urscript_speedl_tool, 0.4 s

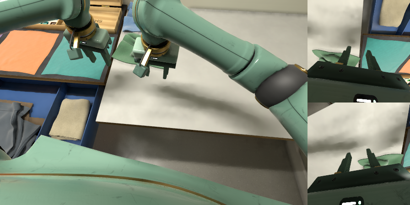R 8 375 296, 2 99 11, -98 0 20, 46. L -181 379 354, 1 99 10, -96 -2 26, 46. Base. Head 14 63. Camera 1288, 0 89 45, 100 0 0

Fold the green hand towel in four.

speedl(in_tool([0.000, 0.000, 0.000, 0.00, 0.00, 0.00]), a=5) # right
rq_move(148) # right
speedl(in_tool([0.000, 0.000, 0.000, 0.00, 0.00, 0.00]), a=5) # left
rq_move(148) # left
set_base([0.107, -0.013, 0.004])
set_head([0.00, 0.00])
